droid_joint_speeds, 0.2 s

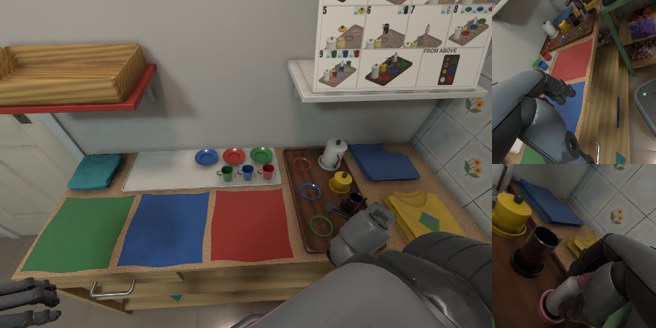R joints -53 13 2 133 -34 -73 87, 208 -491 65, 4 -22 -98, 13 -97 22, 27, tips 16 23 124, 25 67 125, 6 67 124, -14 43 56. L joints -21 54 27 125 -82 95 117, 312 280 238, 0 0 -100, -17 99 0, 96, tips 17 13 122, 29 -106 123, 6 -107 125, -18 -107 121. Torso joints 665. Base. Head -28 48. Camera 120 -37 658, 59 -31 -74, -47 -88 0

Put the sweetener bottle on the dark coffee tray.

[0.02, -0.02, -0.01, -0.08, -0.03, 0.05, 0.04, 0.87, 0.000, 0.000, 0.000, 0.000, 0.000, 0.000, 0.000, 0.000, 0.000, 0.000, 0.000, 0.000, 0.00, 0.00, 0.00, 0.00, 0.00, 0.00, 0.00, 0.00, 0.000, 0.000, 0.000, 0.000, 0.000, 0.000, 0.000, 0.000, 0.000, 0.000, 0.000, 0.000, 0.000, 0.000, 0.000, 0.00, 0.00, 0.00]
